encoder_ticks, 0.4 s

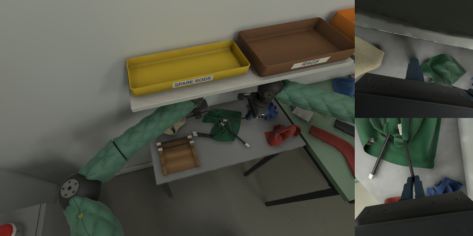R joints 89 47 -85 106 92 -91 -22, 768 -203 51, 0 6 -100, 98 -17 -1, 7. L joints 86 32 -86 94 87 -76 63, 848 25 15, 12 -24 -96, 0 -97 24, 0. Torso joints 447. Base. Camera 417 211 748, 52 -9 -85, -21 -98 -3
3060,2588,1077,3248,3090,1014,1798,7,3030,2415,1066,3122,3037,1184,2762,0,447,0,0,2048

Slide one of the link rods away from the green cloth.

3061,2589,1078,3249,3090,1014,1798,7,3046,2413,1065,3134,3036,1160,2715,20,447,0,0,2048
